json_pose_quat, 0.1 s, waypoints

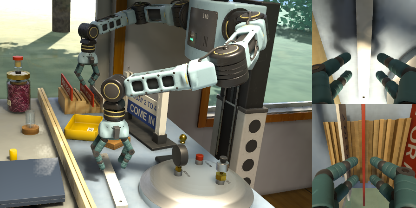R 438 -393 119, 0 0 -100, 100 0 0, 19, tips 19 -17 131, 19 18 131, -19 18 131, -19 -18 131. L 518 270 58, 0 0 -100, -99 10 0, 43, tips 18 30 131, 19 -30 131, -19 -30 131, -19 30 131. Base. Camera 826 1220 556, -39 -87 -30, -92 39 8
{"right": {"position": [0.438, -0.393, 0.119], "rotation": [0.000, 0.708, 0.706, 0.000], "gripper": 0.019, "thumb": [0.019, -0.017, 0.131], "index": [0.019, 0.018, 0.131], "middle": [-0.019, 0.018, 0.131], "ring": [-0.019, -0.018, 0.131]}, "left": {"position": [0.518, 0.270, 0.058], "rotation": [0.001, 0.670, -0.743, 0.001], "gripper": 0.043, "thumb": [0.018, 0.030, 0.131], "index": [0.019, -0.030, 0.131], "middle": [-0.019, -0.030, 0.131], "ring": [-0.019, 0.030, 0.131]}, "base": [0.000, 0.000, 0.000]}

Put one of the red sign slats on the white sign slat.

{"right": {"position": [0.437, -0.394, 0.107], "thumb": [0.019, -0.018, 0.131], "middle": [-0.019, 0.019, 0.131]}, "left": {"position": [0.518, 0.269, 0.058], "rotation": [-0.001, 0.670, -0.742, 0.003], "gripper": 0.044, "ring": [-0.019, 0.031, 0.131]}}
